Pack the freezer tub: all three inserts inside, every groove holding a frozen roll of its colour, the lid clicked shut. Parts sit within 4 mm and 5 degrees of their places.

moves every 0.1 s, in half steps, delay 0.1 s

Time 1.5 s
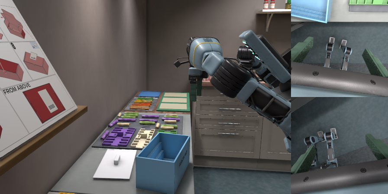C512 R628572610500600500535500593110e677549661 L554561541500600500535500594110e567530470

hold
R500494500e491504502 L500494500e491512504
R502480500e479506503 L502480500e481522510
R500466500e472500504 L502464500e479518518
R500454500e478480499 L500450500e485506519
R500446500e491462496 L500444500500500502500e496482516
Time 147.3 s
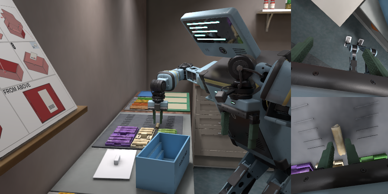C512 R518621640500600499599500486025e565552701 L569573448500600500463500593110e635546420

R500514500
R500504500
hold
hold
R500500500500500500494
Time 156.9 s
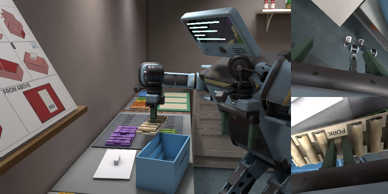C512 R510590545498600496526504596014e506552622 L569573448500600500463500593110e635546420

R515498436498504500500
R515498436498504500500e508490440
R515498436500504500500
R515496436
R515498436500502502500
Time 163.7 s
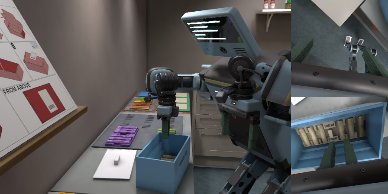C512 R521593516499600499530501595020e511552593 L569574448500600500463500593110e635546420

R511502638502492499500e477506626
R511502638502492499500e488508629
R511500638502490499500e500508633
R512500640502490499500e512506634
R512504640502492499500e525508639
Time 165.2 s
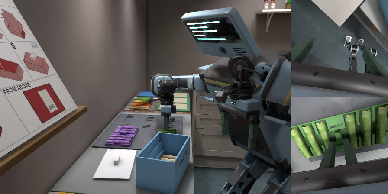C512 R527612589500600500514500599020e520565667 L569573448500600500463500593110e635546421

R499508498
R497520497
R496536499
R500544502e504512501
R501538502
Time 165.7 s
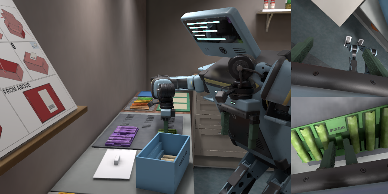C512 R526618589500600500514500599020e521567667 L569574448500600500463500593110e635546421

R500524500
R500512498
R500504500
hold
R500500500
R500500500500500500497
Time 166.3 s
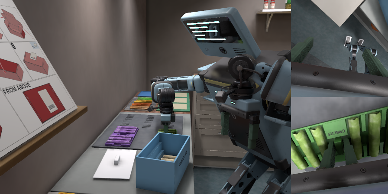C512 R526622589500600499514500599020e521568667 L569573448500600500463500593110e635546421

hold
R500500500500500500497
hold
R500500500500500500497
hold
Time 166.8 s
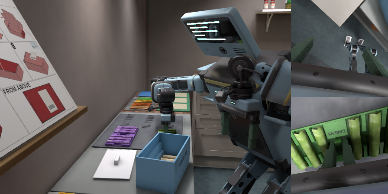C512 R526622589500600499514500599014e521568667 L569573448500600500463500593110e635546421

hold
hold
R500494500
R500488500500500500497
R500474500498500501500
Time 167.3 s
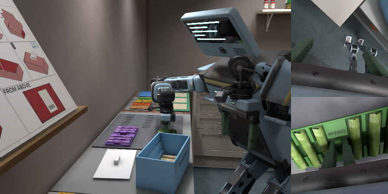C512 R526622589500600500514500599014e521568667 L569574448500600500463500593110e635546421

R500462500496500501500
R500452500496500501500
R500446500496500499500
R500444500
R498444500
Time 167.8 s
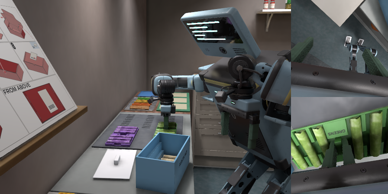C512 R527610589500600496514504599014e521564668 L569573448500600500463500593110e635546421

R499444494
R499444485500502500500
R498446475e479472466
R497450462500502500500e474470455
R495460450500504500500
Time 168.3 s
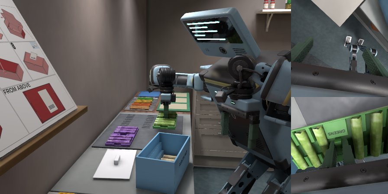C512 R526595585500600496515504599014e518558664 L569574448500600500463500593110e635546420

R496470439500504502500
R495482435500504502500
R495492433500504500500
R496496431498504500500
R496498431498504500500
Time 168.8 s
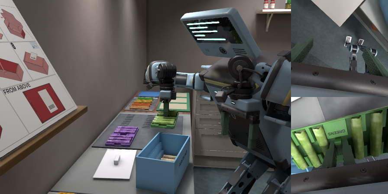C512 R525590568500600497519503598014e510554646 L569573448500600500463500593110e635546420

R496498431500506500500
R496498431
R496498431500504500500e493490433
R495498433498504500500e497492436
R495498433498504501500e500490440
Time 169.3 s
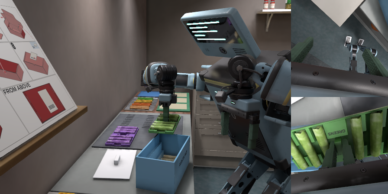C512 R524590549500600497523503597014e506552627 L569573448500600500463500593110e635546420

R495500433500504502500
R496498431500504500500
R496500431500504500500
R496496431498506501500
R496498431
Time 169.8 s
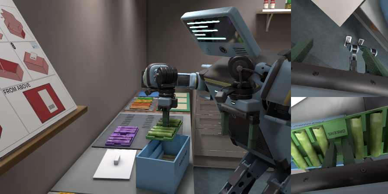C512 R522590531499600497527503596014e507551609 L569574448500600500463500593110e635545421

R495498433500504500500
R495498433500504500500
R495498435500504500500
R496498437500504500500
R498498448500504500500
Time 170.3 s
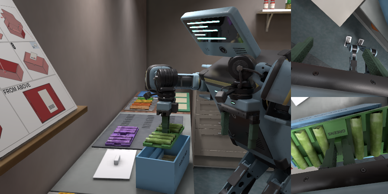C512 R521590512499600497531503595014e512550592 L569574448500600500463500593110e635545421

R497498460
R498498473498502501500
R500498484
R499498494
hold
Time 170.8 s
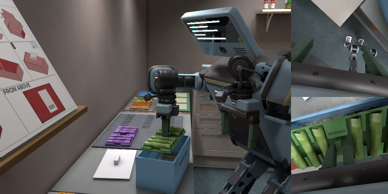C512 R520590504499600496533504594014e516550582 L569573448500600500463500593110e635545421

R500498500
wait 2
R502502500
R502506500
R500514500e499498504
R500520500e498504501 Le498504500
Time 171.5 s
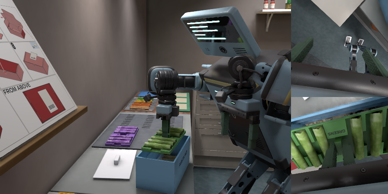C512 R521591504499600496533504594014e516550582 L569574448500600500463500593110e635545421

R500522500
R500520502
R500512500
R500510500
R500504500
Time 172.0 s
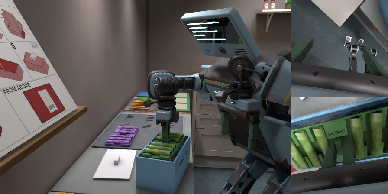C512 R520596504499600496533504594014e515552583 L569573448500600500463500593110e635546420

hold
hold
hold
R500502500
R500508500
R500518500502500499500
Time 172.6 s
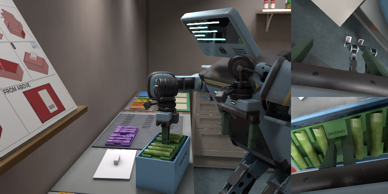C512 R520597504499600496533504594014e515553583 L569573448500600500463500593110e635546420

R500524500
R500530500
R500532500502500500500
R500532500
R500532498502500499500
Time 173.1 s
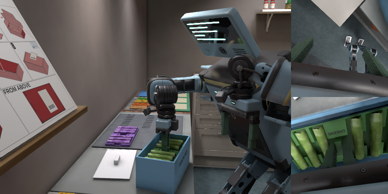C512 R520605504499600498533502594014e516557582 L569573448500600500463500593110e635546420

R500530500
R502526500
R502518500
R500512500e500500498
R500506500
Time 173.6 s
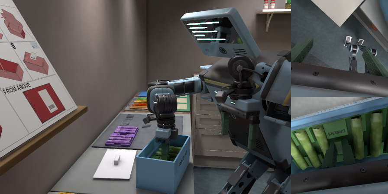C512 R520613504500600499533501594014e516562582 L569573448500600500463500593110e635546420

R500502500
hold
hold
R500500500500500500500
hold
R500500500500500500506
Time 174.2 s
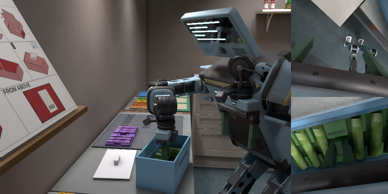C512 R520614504500600499533501594014e516561582 L569574448500600500463500593110e635546421

hold
hold
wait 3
R500482500
R500458500
R500426502
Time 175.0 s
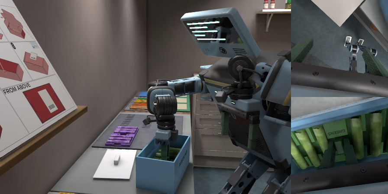C512 R520613504500600499533501594020e516561582 L569574448500600500463500593110e635546421

R496408507
R485422529500498500500e488456524
R470450559500496500500e475470554
R452478590500496500500e465488588
R443494610500494500500
